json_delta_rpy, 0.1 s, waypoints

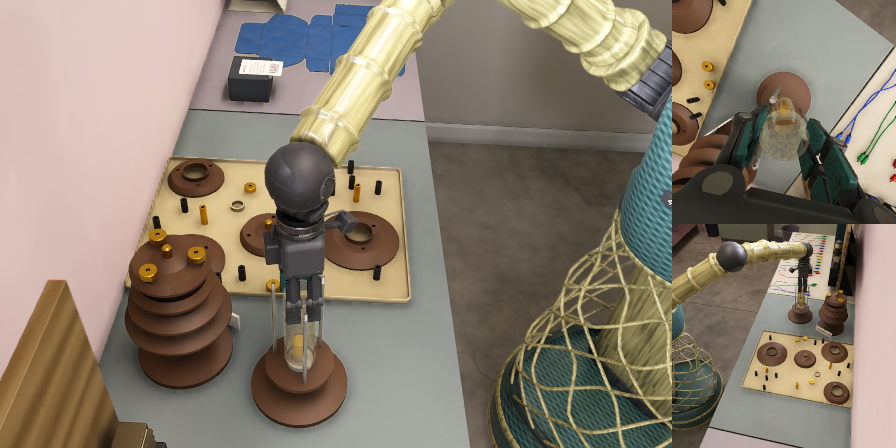R 908 -116 1038, -1 0 -100, 31 95 0, 50. Base. Camera 1189 420 1765, -39 -62 -69, -87 49 5

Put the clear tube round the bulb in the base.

{"arm": {"position": {"x": 0.6, "y": -0.1, "z": -5.3}, "rotation": {"roll": -0.2, "pitch": -0.5, "yaw": 0.0}, "grip": 0.42}}
